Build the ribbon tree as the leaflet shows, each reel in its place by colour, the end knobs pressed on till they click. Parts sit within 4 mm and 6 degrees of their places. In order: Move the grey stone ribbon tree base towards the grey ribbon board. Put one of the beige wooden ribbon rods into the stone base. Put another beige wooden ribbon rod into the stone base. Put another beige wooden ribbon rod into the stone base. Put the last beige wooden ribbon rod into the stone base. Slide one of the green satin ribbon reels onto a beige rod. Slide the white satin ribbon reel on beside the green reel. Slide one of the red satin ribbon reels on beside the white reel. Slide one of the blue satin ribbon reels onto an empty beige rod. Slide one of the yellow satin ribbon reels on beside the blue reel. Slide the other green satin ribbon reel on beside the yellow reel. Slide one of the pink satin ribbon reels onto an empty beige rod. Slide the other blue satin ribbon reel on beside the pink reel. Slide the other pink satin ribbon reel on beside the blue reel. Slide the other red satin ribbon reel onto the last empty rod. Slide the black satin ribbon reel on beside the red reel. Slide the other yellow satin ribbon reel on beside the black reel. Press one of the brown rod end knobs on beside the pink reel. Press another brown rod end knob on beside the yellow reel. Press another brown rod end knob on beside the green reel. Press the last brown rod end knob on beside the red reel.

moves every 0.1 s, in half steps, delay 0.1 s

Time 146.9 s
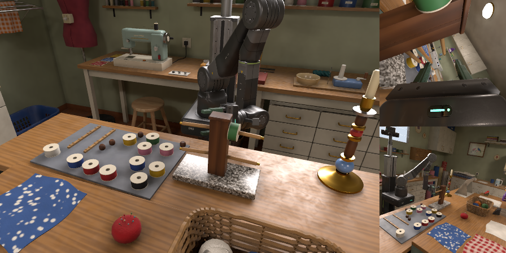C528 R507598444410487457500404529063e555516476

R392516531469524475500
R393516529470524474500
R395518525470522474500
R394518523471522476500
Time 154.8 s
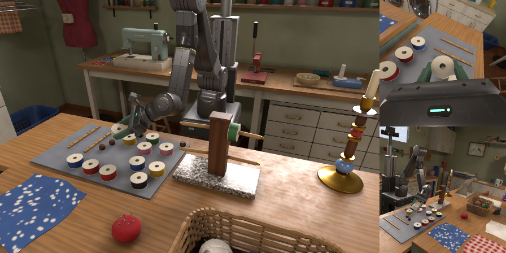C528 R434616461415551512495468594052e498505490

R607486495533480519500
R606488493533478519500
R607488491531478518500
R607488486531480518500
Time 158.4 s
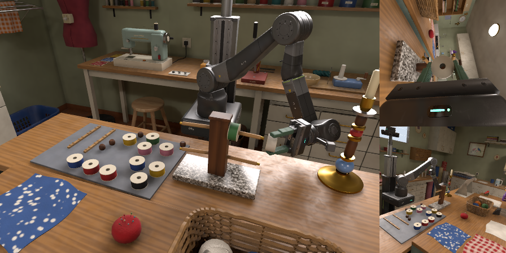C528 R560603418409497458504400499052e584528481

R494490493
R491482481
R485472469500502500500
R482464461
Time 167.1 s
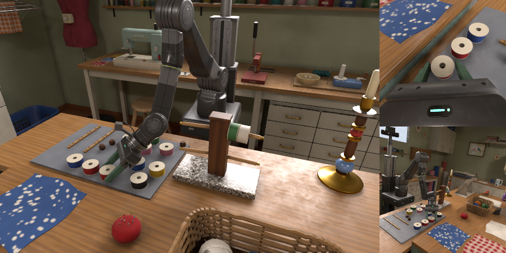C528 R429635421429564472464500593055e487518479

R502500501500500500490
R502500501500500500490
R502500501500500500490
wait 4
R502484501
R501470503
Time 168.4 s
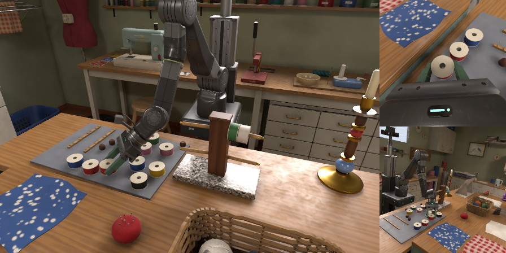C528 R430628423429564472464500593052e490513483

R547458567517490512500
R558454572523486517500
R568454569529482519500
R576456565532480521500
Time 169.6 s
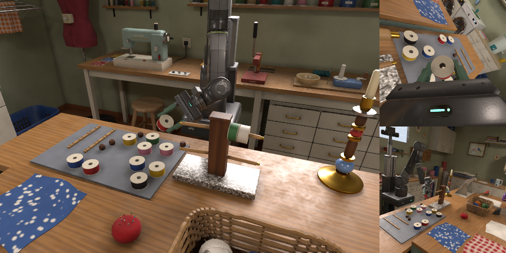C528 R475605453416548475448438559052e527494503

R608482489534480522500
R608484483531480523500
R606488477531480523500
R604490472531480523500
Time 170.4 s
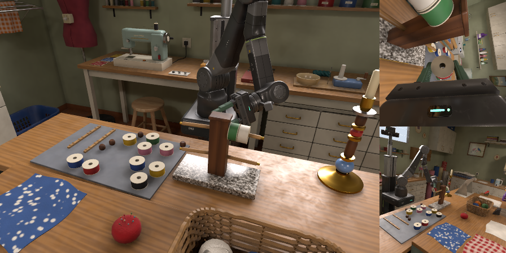C528 R524598444411531467466406502052e557499501

R596496451531480523500
R594496450530480520500
R589494448523482517500
R581494451517488512500
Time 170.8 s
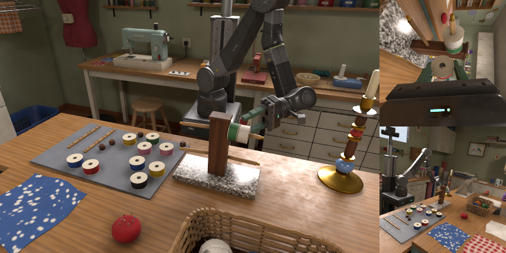C528 R545597434411525461484404476052e569506498

R567496458510492507500
R550494467
R530494476
R517496486500500500500
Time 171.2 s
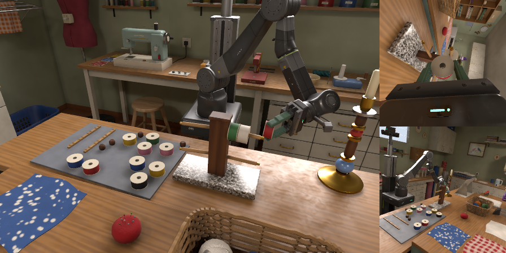C528 R559596425412523458491406467052e576512495

R508496492
hold
hold
hold
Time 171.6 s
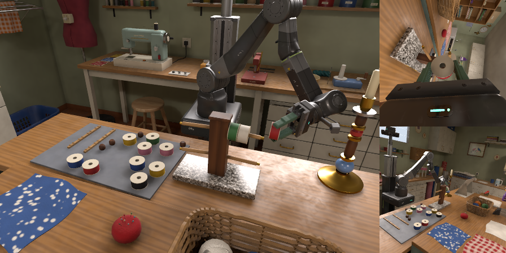C528 R563595422412523458491406467052e577513494

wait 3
R497500501
hold
R497498501
R497498501
hold
R497498501
R493498490
R488498477
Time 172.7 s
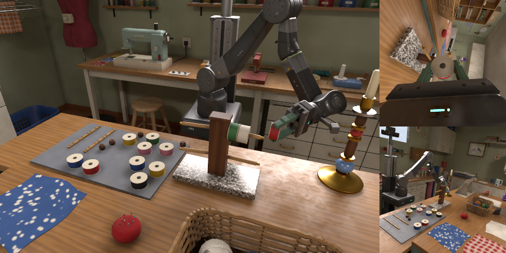C528 R562595422413523457491406467052e577513494

R480496461500502500500
R476496450
R474496449
R475494458
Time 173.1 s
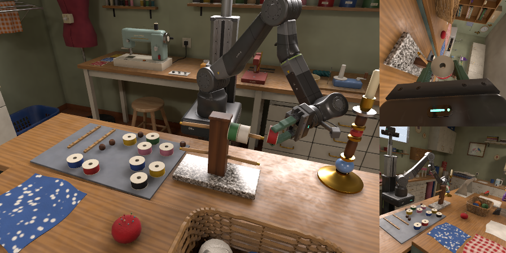C528 R559595414412523459491406467052e575515489

R477496477500500500500
R477498497
R480496506
R481496509
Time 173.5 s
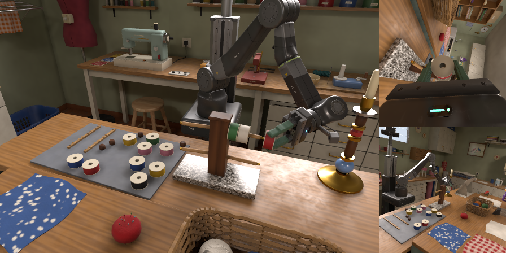C528 R554595408412523459491406467052e572516486

R483498510
R481498509
R475496513
R471496516500498500500
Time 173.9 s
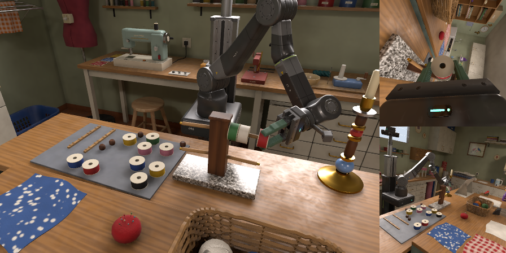C528 R550594410412523459491406467052e570514486

R476496515500496500500
R482498512
R489498506
R494498504500500500510
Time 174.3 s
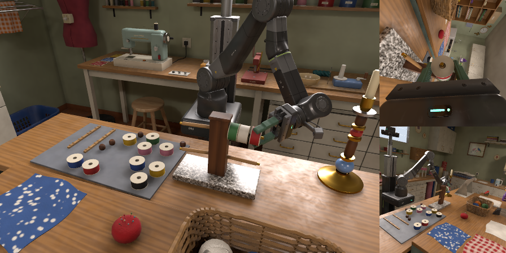C528 R545594412413523457492406466052e566511488

hold
hold
hold
hold
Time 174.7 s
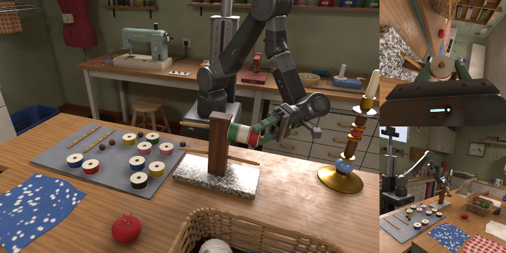C528 R544594412413523457492406466062e566511488

hold
hold
R502494514
R508488527
R514482541
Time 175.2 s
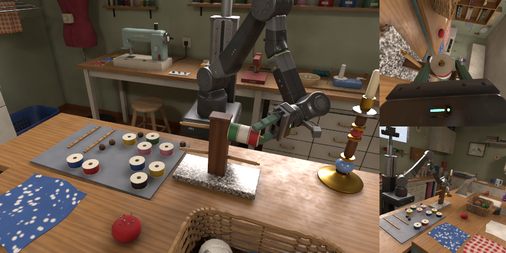C528 R545593414413523457492406466062e566511489

R515480550
R501482551
R480484550498502499500
R454488554492506494500
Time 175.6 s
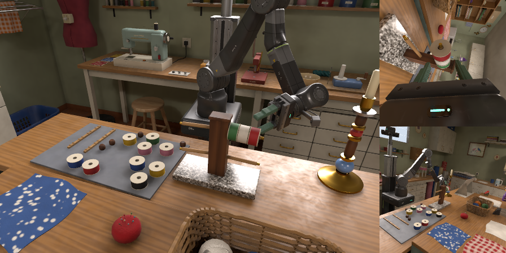C528 R547590424413523457492406466062e567506496

R435490558483510488500
R419492558473518482500
R413496558465524476500
R408500553460526471500
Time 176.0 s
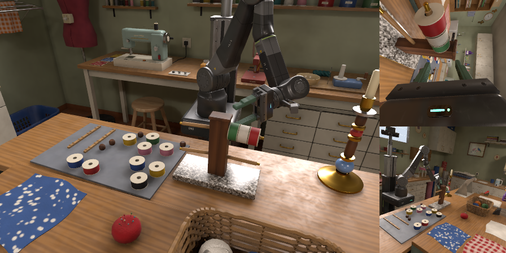C528 R535588434412525460482404479062e559499503

R406504548460526471500
R405506541460528471500
R403506536460528471500
R403508531460526471500
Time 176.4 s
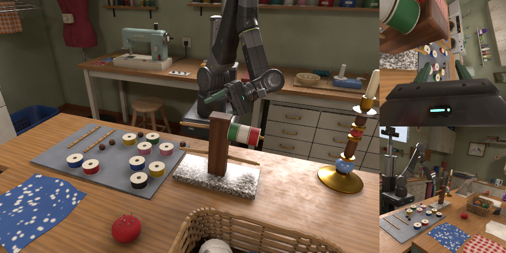C528 R512589446411535470459411518062e547494509

R403510527459526473500
R402512520459526473500
R402514513460526471500
R401516506460526471500
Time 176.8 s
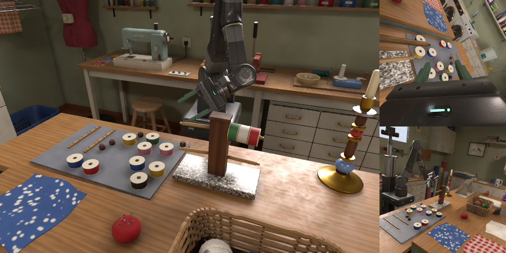C528 R494591450414543475450428547062e535490514

R402518500460526471500
R404520490459526473500
R406520480459526473500
R412526467460526471500
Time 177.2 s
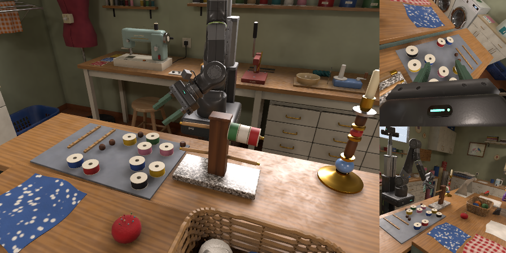C528 R470596450420555477451461578062e524489515

R420532458459524473500
R436544452464520477500
R455552449473516482500
R475564454483510488500
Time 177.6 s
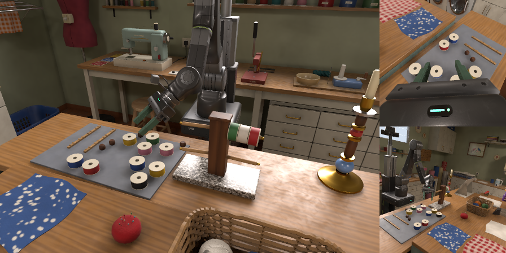C528 R455602442426562474460491591062e514492508

R489574465492504494500
R496570479
R500556491
R502538496
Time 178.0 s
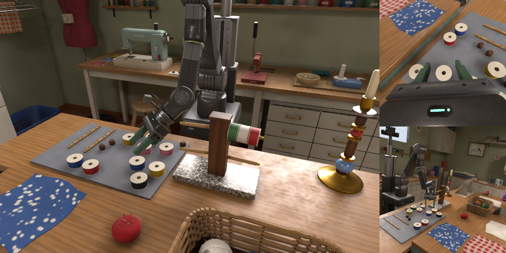C528 R451619434429564473464500593062e506501494

R503522499
R502510501
R501504503
hold
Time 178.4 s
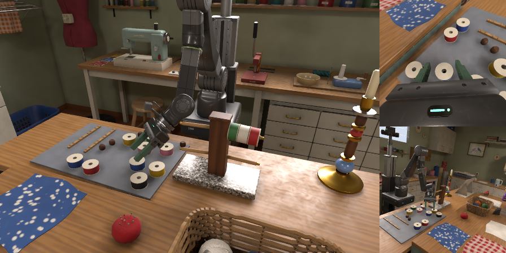C528 R452623434429564473464500593062e503504489

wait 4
R504498502
hold
hold
hold
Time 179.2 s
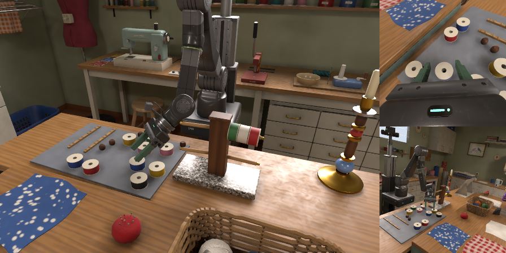C528 R452623434429564473464500593062e503504489

R499512502
R497526501
R497540501
R499546502
R501538503
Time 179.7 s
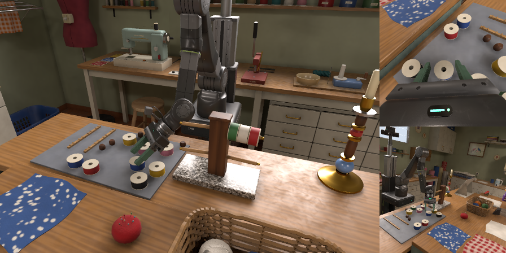C528 R452629434429564473464500593062e501508485

R501522503
R501508503
hold
hold
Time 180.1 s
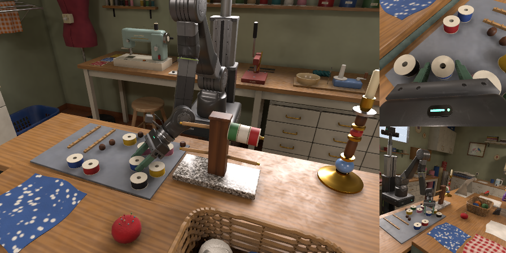C528 R451634434429564473464500593062e498511481

R502500501500500500460
R502500501500500500460
R501500503500500500460
R501500503500500500460
R501498503500500500490
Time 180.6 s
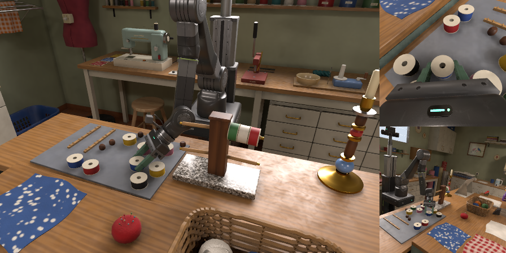C528 R451635434429564473464500593052e498512481

R500498500500500500490
R500498500500500500490
hold
hold
hold
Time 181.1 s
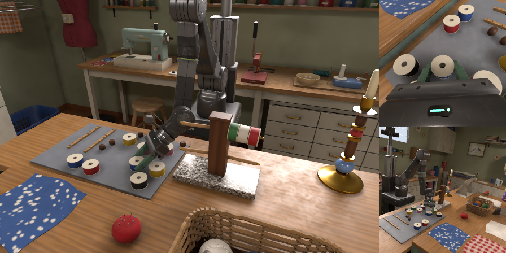C528 R451635434429565473464500593052e498512481

R501500503
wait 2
R501486503
R501472503
R505462509
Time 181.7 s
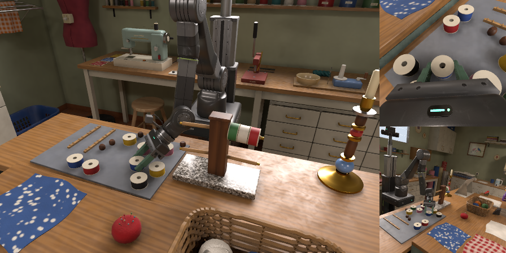C528 R451634434429565473464500593052e498511481

R509462515
R519460530499500502500
R532460545503498503500
R550454555511494509500
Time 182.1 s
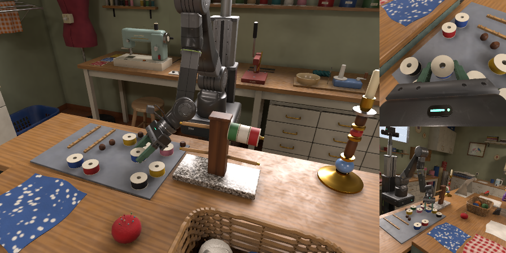C528 R453627436429565472464500593052e502505488

R564450557519490517500
R576452551526484525500
R584456542533480528500
R592464530536478531500
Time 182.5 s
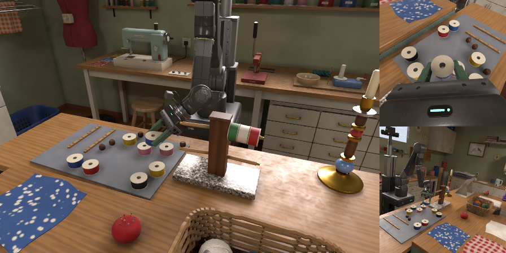C528 R467616449424559474457484589052e514497497

R597470517538478532500
R601478503538478532500
R604484494536478531500
R603490485536478531500
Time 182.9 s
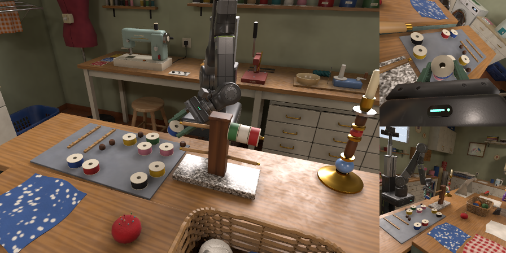C528 R487609453416548475451451572052e533497497

R602496477536478531500
R601500470536478531500
R601504466536478531500
R598508462536478531500
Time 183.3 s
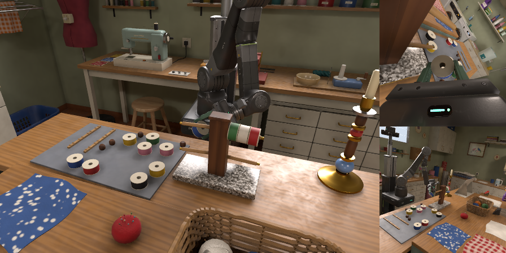C528 R506608449411536473455426551052e553503493

R595512459536478531500
R594516456535478531500
R593518454535478531500
R591522453536478531500
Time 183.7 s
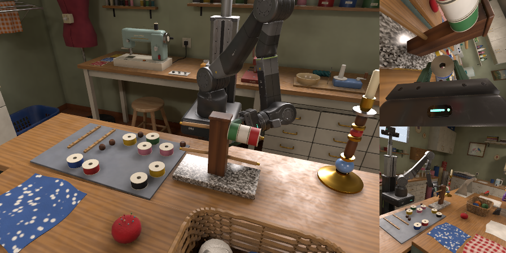C528 R528610440409523466469407521052e570513487

R588524454535478529500
R585526457531480525500
R577526460522484519500
R563522467514490513500
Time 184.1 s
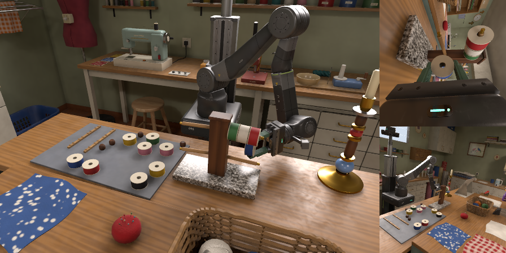C528 R550616429411512455492401489052e583525484

R548518475
R531514485502498501500
R517508492
R506504496
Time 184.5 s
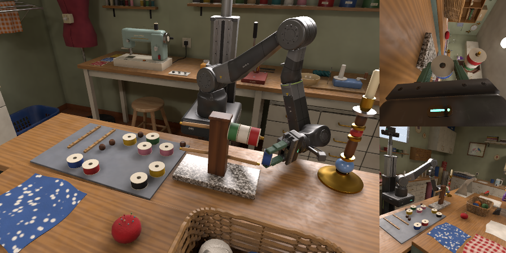C528 R561620423413510452498402483052e589533482

hold
R500500500
hold
R499498502
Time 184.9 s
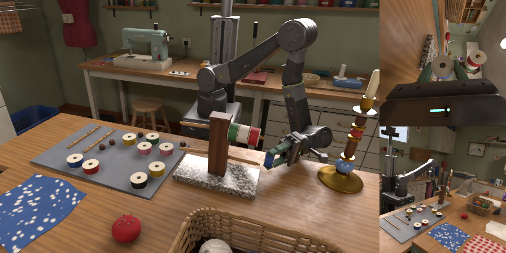C528 R562621422413510452498402482052e589534482

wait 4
R497498501
hold
hold
R497500501
hold
R497498501
R493494490
R489492475
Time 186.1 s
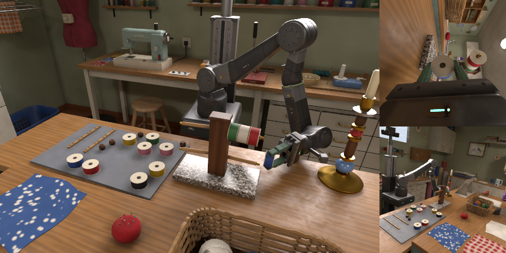C528 R562621422413510452498402482052e589534481

R481490459500502500500
R476486450500504500500
R475486452
R476486461
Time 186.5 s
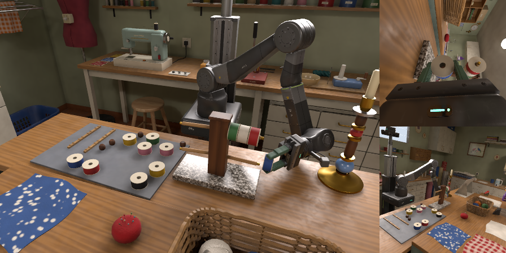C528 R558619414412510454498402482052e585534477

R478490479
R479494497
R482498507
R481498509
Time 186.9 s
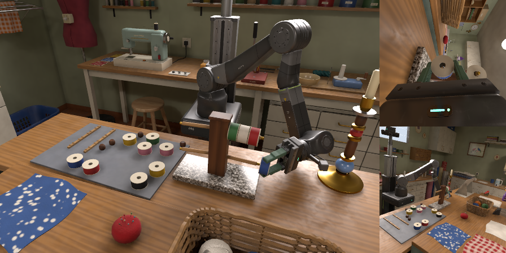C528 R554618409412510454498402482052e581533474

R479496508
R478496510
R469496515
R459496519
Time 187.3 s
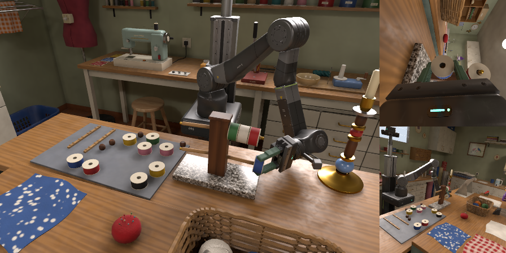C528 R550617410412510454498402482052e578532474

R446496522
R439496523
R442496522
R449496521
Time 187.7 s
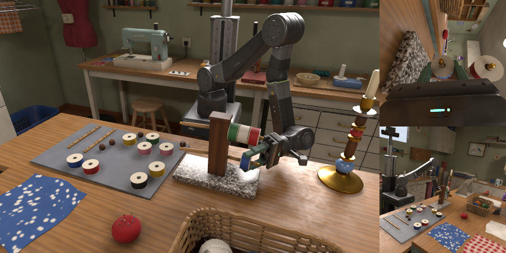C528 R539617414412510454498402482052e573528473

R462496516
R478498510
R489500506
R494498504500500500511
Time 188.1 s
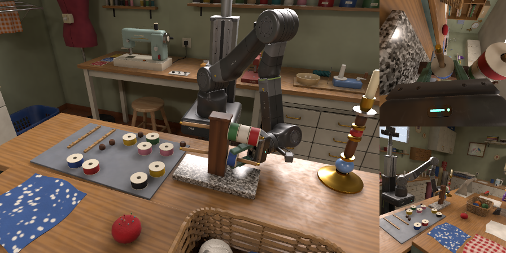C528 R531616417412510454498402482052e568526473

R497498503
hold
hold
hold
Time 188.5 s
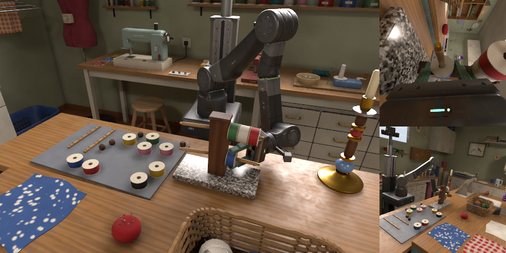C528 R530617418412510454498402482063e568526473

hold
hold
hold
hold
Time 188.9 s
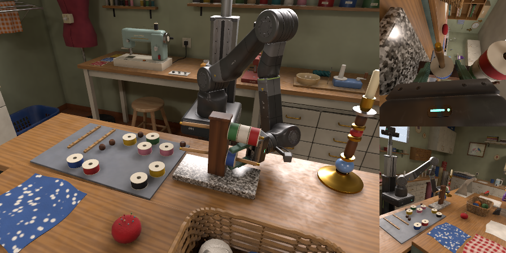C528 R531617418412510454498402482063e568526473

hold
R502496514
R509494530
R516490549
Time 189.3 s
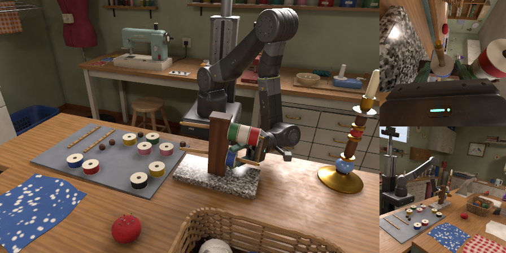C528 R531616419412510454498402482063e568525473

R517486560500498500500
R508480576497500501500
R495474585489506500500
R478470584474520495500
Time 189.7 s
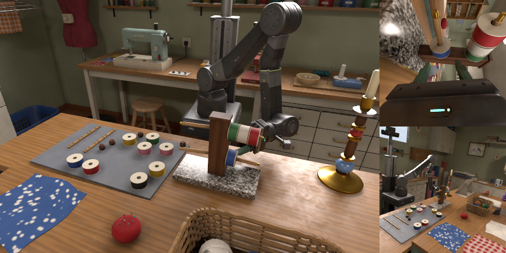C528 R534613433412509453498401484063e573521480

R466468577463530490500
R462470566457536488500
R461472559457538488500
R460474550457538489500
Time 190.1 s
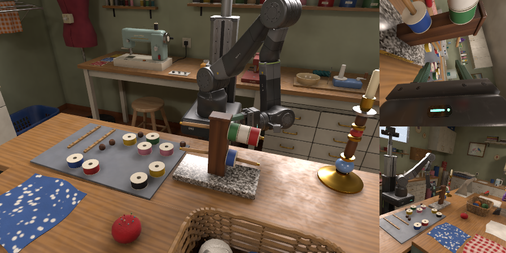C528 R527607449405506471490401512063e574516487

R460474546457538489500
R460476541458540490500
R461478538460540491500
R463480534460540491500
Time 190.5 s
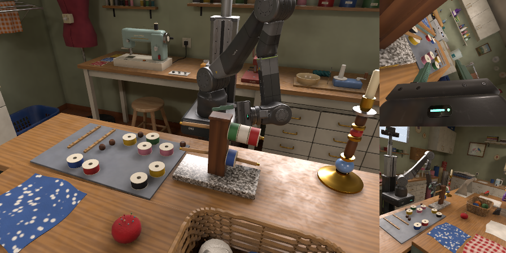C528 R520602457401508493490409541063e569512489

R464480532460540491500
R465480528462540492500
R467482525462540492500
R468484523461542494500
